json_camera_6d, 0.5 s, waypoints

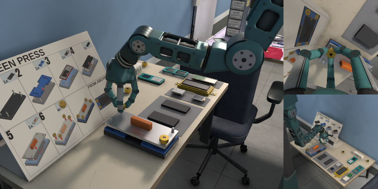R -66 35 907, -3 87 49, 86 28 -43, 21, tips 0 -18 151, 16 9 152, -17 10 152. Base. Camera 1392, 3 -87 -49
{"arm": {"position": [-0.066, 0.035, 0.907], "rotation": [0.510, -0.404, 0.759, 0.859, 0.275, -0.431], "gripper": 0.021, "thumb": [0.000, -0.018, 0.151], "index": [0.016, 0.009, 0.152], "middle": [-0.017, 0.010, 0.152]}, "base": [0.000, 0.000, 0.000]}

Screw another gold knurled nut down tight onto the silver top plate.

{"arm": {"position": [-0.067, 0.043, 0.911], "rotation": [0.510, -0.404, 0.759, 0.859, 0.276, -0.431], "gripper": 0.006, "thumb": [0.000, -0.011, 0.148], "index": [0.005, -0.002, 0.145], "middle": [-0.007, -0.001, 0.146]}, "base": [0.000, 0.000, 0.000]}
